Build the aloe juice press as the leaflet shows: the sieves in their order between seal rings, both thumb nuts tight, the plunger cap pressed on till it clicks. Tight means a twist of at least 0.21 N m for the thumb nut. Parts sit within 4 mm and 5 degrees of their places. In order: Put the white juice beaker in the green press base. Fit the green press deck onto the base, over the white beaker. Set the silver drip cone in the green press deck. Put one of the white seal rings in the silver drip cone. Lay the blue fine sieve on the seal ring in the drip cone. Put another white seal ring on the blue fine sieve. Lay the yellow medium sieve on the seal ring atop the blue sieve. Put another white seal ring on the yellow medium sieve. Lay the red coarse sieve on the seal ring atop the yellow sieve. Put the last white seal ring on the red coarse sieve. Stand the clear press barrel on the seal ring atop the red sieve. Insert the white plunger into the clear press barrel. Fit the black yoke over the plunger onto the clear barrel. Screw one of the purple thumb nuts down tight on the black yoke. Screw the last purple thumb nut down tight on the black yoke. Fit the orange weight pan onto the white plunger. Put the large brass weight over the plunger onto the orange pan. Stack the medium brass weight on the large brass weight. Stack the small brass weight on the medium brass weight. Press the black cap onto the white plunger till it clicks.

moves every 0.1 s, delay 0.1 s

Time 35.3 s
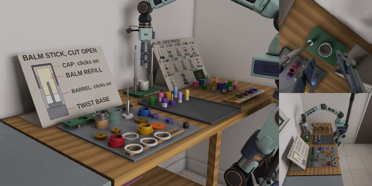C515 R511567660500600500487500599063e590470632

R500453500
R500463500
R500475500500502499500
R499487500500506500500
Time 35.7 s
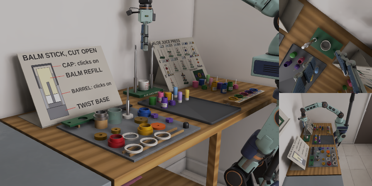C515 R511546660500600500487500599063e593463630

R499495501500512500500
R500497501500516500500
R500498500499517500500
R500498500500518500500
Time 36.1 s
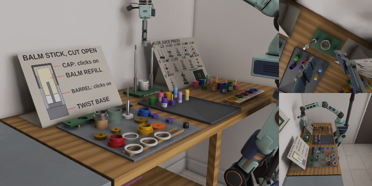C515 R511542660500600500504500600063e593463629

R499498500500519499500
R499497499500518500500
R499498501500518500500
R500498501500519500500
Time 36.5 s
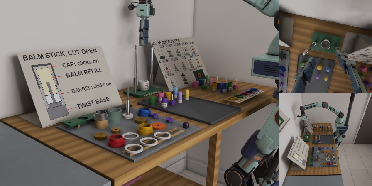C515 R510541660500600500532500595063e592463628

R499499500500519500500
R499498500500518500500
R500497500500518500500
R500498500499518500500
